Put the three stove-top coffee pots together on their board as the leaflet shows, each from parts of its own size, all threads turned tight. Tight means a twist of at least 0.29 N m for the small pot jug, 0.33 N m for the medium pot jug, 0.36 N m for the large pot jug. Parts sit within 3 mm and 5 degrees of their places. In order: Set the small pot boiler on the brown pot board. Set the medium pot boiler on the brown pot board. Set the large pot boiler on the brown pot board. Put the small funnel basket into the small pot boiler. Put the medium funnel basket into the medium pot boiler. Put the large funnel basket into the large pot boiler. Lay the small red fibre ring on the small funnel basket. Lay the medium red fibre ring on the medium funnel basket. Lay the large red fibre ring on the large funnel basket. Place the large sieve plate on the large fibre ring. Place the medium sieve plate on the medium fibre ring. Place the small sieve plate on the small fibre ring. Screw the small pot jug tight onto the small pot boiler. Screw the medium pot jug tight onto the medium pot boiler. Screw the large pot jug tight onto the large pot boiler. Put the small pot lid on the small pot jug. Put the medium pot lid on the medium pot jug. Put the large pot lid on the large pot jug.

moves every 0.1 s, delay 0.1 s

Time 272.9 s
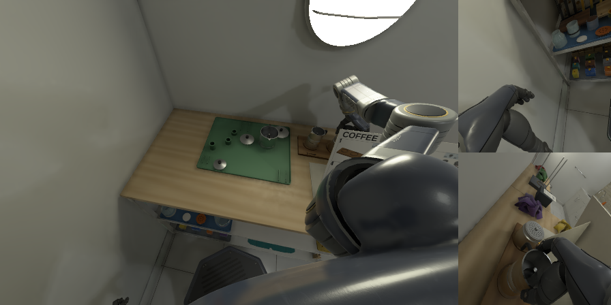C554 R631636376500600500591500460062t514507624i524585625m506584625r490543556l478542551e599563310 L404715217500600500550500413096t515512623i521394624m504394625r487393622l472396602e436600156

R499497499500472500500
R500498499500471500500
R500499498500471500500e514493474
R499498498501472501500
R499497499501472501500e511495474
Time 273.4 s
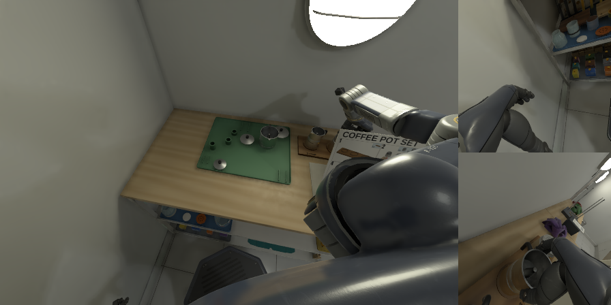C554 R631636376500600499598500519062t516507624i524585625m507584625r490543556l478542551e608559296 L404715217500600500550500413096t515512623i521394624m504394625r487393622l472396602e436600157

R499498499501473500500
R499502498500483500500
R499505499500497500500
R499504500500512500500
R499502499500524501500e492500521
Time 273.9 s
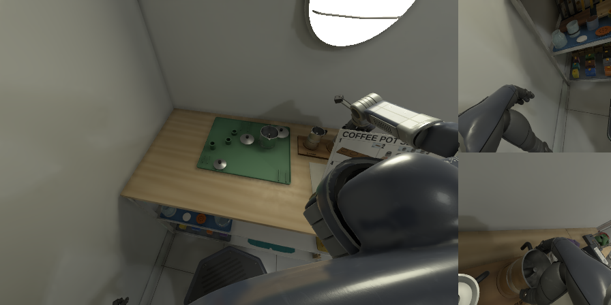C554 R631637376500600500585500552062t516507624i524585625m507584625r490543556l478542551e612558288 L404715217500600500550500413096t515512623i521394624m504394625r487393622l472396602e436600157

R499502500500529501500
R499502500500530500500
R499502500500530500500
R499502500500530501500
R500502500500530501500e482507530
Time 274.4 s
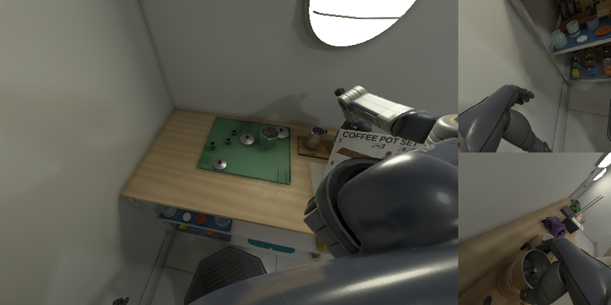C554 R631637376500600501600500506062t515507624i524584625m507584625r490543556l478542551e607560300 L405716217500600500550500413096t515512623i521394624m504394625r487393622l472396602e436600157

R500502500499530501500
R499502500499530500500
R499502499500528500500
R499498499500518500500
R499495499500505501500
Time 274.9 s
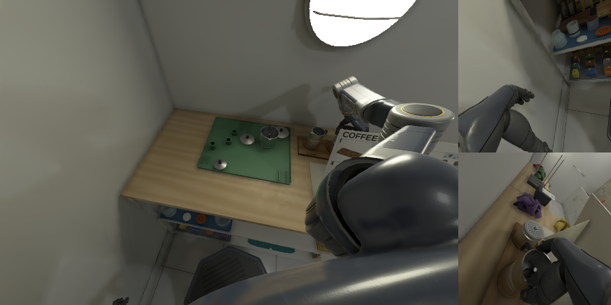C554 R631637376500600500591500458062t515507624i524585625m507584625r490543556l478542551e596565314 L405716217500600500550500413096t515512623i521394624m504394625r487393622l472396602e436600157

R500495499500489500500
R500496498500477500500
R499497497501473500500e522489474
R499496498501472500500
R499497499500471500500
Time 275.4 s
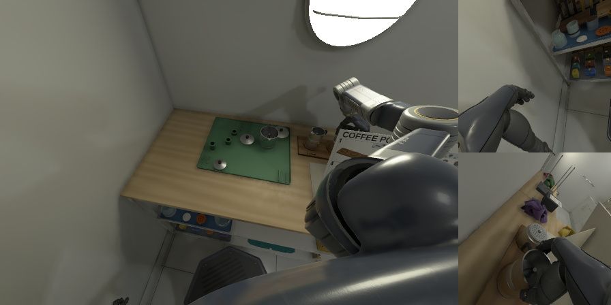C554 R631636376500600500597500475062t516507624i524585625m507584625r490543556l478542551e601563307 L404716217500600500550500413096t515512623i521394624m504394625r487393622l472396602e436600157

R500498499500471500500e516492474
R500498498501472500500
R499498498501472501500e512492475
R499498498500471501500
R499498498500473500500
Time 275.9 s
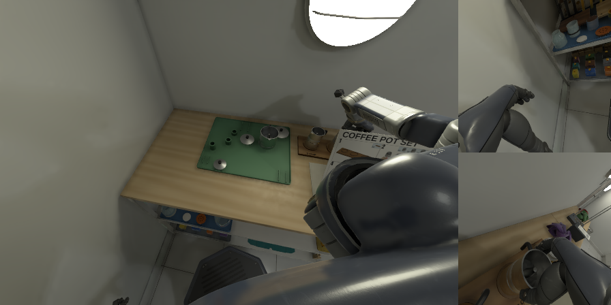C554 R631636376500600500596500529062t516507624i524585625m507584625r490543556l478542551e609558293 L404715217500600500550500413096t515512623i521394624m504394625r487393622l472396602e436600157

R499501499501484500500
R499505499
R498505499
hold
R499502499499500501500
